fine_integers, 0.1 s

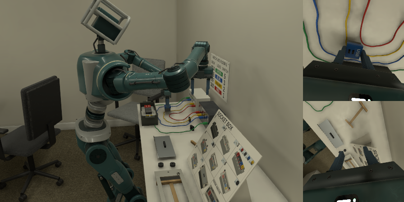R 432 -292 336, 0 0 -100, 87 -50 0, 58. L 507 271 62, 1 -1 -100, -32 -95 1, 44. Base. Camera -199 -1340 728, 32 88 -34, 94 -35 -3
43153,-29160,33565,-27206,-15691,-45,5812,50707,27139,6171,30916,-5067,107,4385,0,0,0

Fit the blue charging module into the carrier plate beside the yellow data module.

43114,-29187,33610,-27208,-15692,-56,5812,49598,26799,10324,30937,-4935,74,3387,4,-7,-1
